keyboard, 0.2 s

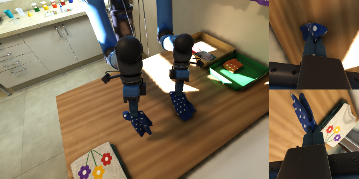R -36 410 230, -1 92 -39, -3 -39 -92, 4. L 168 493 371, -1 91 -41, 2 41 91, 5. Base. Camera 601, -7 77 63, 100 8 0

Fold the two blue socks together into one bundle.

R> x4 L> a8 f12 w17 k1 z2
